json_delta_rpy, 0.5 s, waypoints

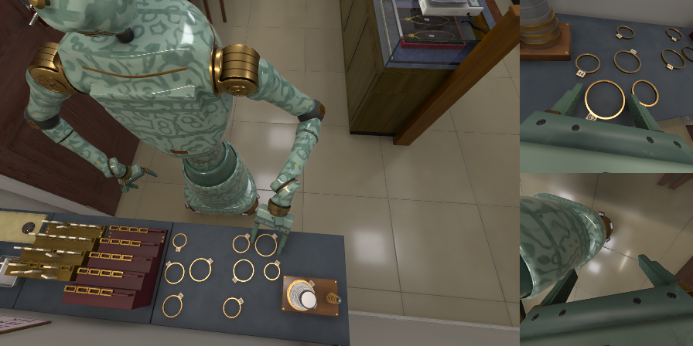R 127 -320 546, -10 23 -97, 48 -84 -25, 110. L 446 323 866, 73 -25 -64, -33 -95 0, 81. Base. Camera 539 338 1650, -40 -6 -92, -6 100 -4

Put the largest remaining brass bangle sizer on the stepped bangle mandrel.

{"right": {"position": {"x": 0.0, "y": -0.1, "z": 0.1}}, "left": {"position": {"x": 0.3, "y": -0.2, "z": -0.7}, "grip": 0.68}, "base": {"forward": -0.1, "left": 0.1, "turn_left": 0.0}}
